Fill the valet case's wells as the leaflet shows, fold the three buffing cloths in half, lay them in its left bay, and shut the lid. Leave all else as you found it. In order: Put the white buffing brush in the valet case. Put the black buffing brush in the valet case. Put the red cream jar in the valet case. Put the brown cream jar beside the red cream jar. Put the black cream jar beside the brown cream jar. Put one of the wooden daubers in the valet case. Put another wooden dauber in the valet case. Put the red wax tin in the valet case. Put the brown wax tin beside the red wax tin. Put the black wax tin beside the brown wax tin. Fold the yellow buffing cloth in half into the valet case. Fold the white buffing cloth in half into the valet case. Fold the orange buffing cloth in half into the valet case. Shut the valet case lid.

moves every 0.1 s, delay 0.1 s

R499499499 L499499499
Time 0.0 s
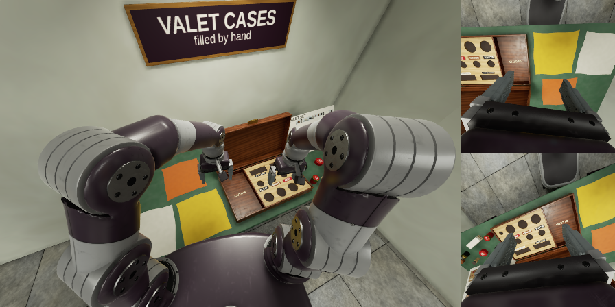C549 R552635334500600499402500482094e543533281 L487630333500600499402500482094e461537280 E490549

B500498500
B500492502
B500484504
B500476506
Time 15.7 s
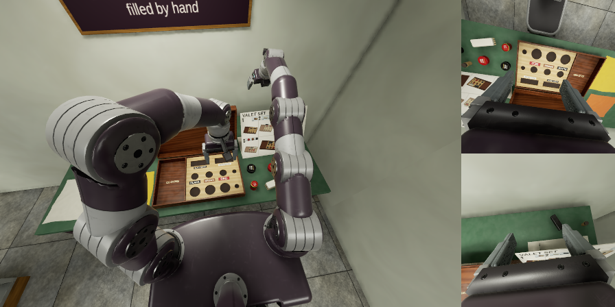C555 R536616445492582557598495521094e542575343 L491628335500600499401500486094e463535282 E492555

R502506487497497499500
R504510481496495498500
R506513475495494497500
R509517468493492496500
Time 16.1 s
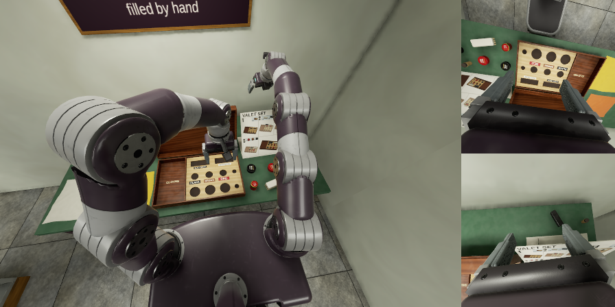C555 R538620439491584553596494526094e543570340 L491628334500600499401500486094e463535282 E492555

R510520464491491495500
R510522462491490495500
R510523462491490495500
R510523462491490495500
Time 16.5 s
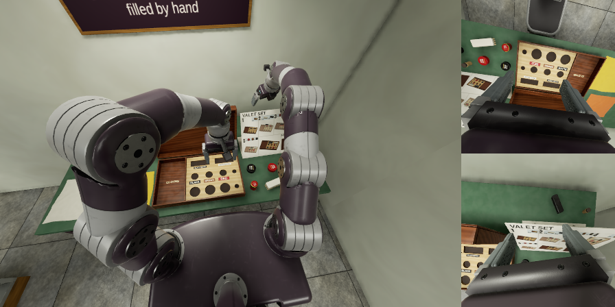C555 R542629425490590542591492540094e545561334 L491628335500600499401500486094e463535283 E492555

R510523462490490495500
R511522462490490495500
R511522462490490495500
R511522462491490495500
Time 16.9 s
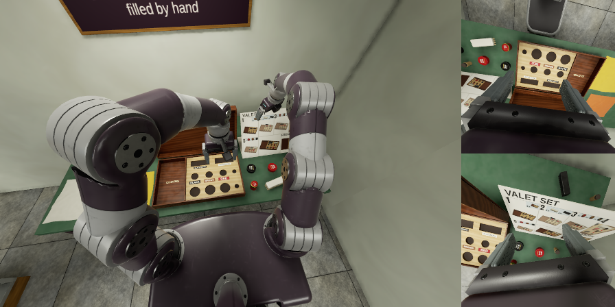C555 R547639410491595529584491554094e547556329 L491628335500600499401500486094e463535283 E492555

R511522462491490495500
R511522462491490495500
R511521463490491495500
R509518467492492495500
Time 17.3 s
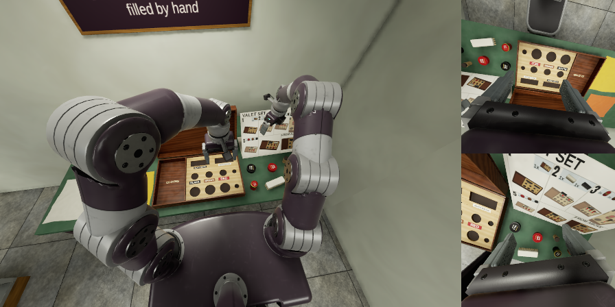C555 R552648394495599516575494566094e548554326 L491628335500600499401500486094e463535283 E492555

R507515473493493496500
R506511479495494497500
R504508485496496498500
R502503492
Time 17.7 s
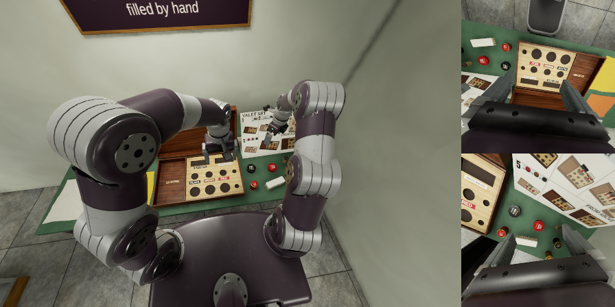C555 R555654384499600506567496574094e549554325 L491628335500600499401500486094e463535283 E492555

R500500496
hold
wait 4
R498498499
hold
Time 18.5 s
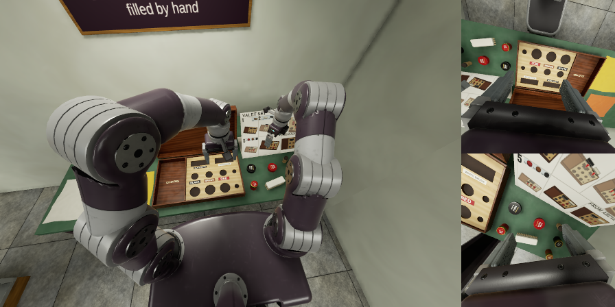C555 R555655382499600505567497574094e549554325 L491628335500600499401500486094e463535283 E492555

hold
hold
R500501496500498500500
R501503493500495499496
R502506490500492499500
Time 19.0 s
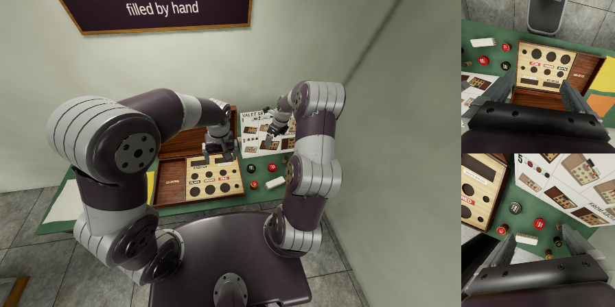C555 R555655382499600505566497575094e549554325 L491628335500600499401500486094e463535283 E492555

R503508487500490500497
R504511485500488500500
R504513482499486499496
R504514481499484499500
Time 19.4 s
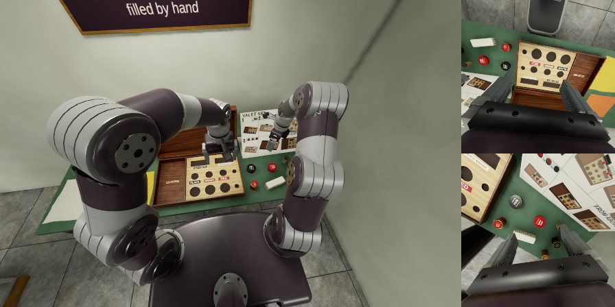C555 R557659377499600505555497584087e550553324 L491628335500600499401500486094e463535283 E492555

R504513481499484499497
R505514481499484499500
R505514481500484499496e505500503 Le500501500
R505514481500484499500
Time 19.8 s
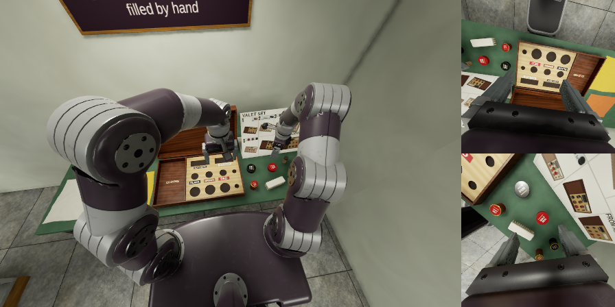C555 R559665370499600503534497594080e552554324 L491628335500600499401500486094e463535283 E492555

R504514481499484499497
R504514481499485499500
R505514481499485499496
R505514481499484499500
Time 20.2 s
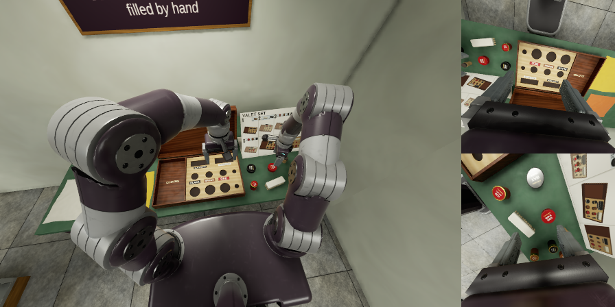C555 R561672362499600502511498599073e554555325 L491628335500600499401500486094e463535283 E492555

R505513481500484499497
R505513481500484499500
R505514481499484499496
R504514481499484499500
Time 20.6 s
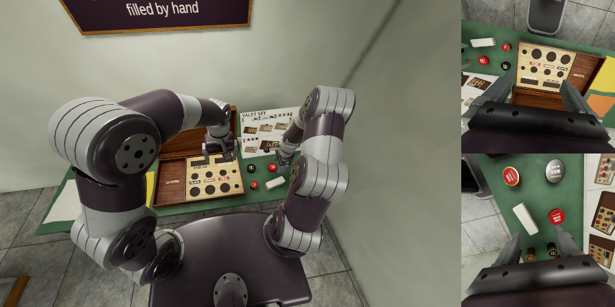C555 R563678355500600502487498599066e556557325 L491628335500600499401500486094e463535283 E492555

R504515482499485499500
R504520484499488499500
R503525488500491500500
R501527493500494500500
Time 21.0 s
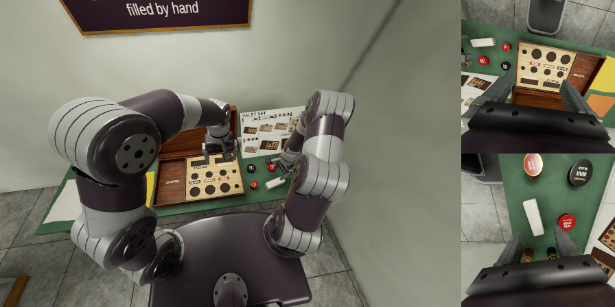C555 R565685348500600500466500594062e559561327 L491628335500600499401500486094e463535283 E492555

R500527497500498500497
R499522498500500500497
R500515499
R500507499
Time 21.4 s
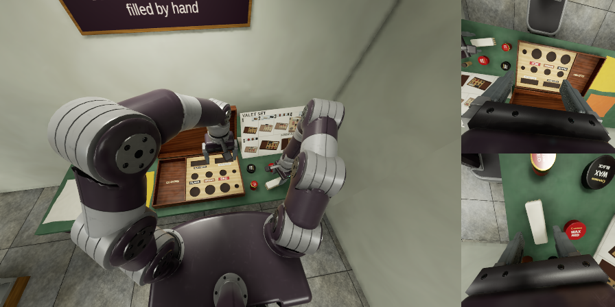C555 R566697346500600500462500592059e561571332 L491628335500600499401500486094e462535283 E492555

R499502499
R499499499
hold
R499499499
R499502499
